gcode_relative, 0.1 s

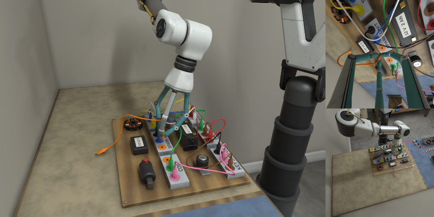R 445 -156 77, 29 -7 -96, -18 98 -12, 7, tips 0 -10 199, 8 4 200, -9 3 199. Base. Camera 785 384 474, -48 -76 -44, -85 53 0

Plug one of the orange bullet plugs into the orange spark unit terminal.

G91 G1 X0.0 Y0.0 Z0.0 A0.0 B0.0 C0.0 S2.9
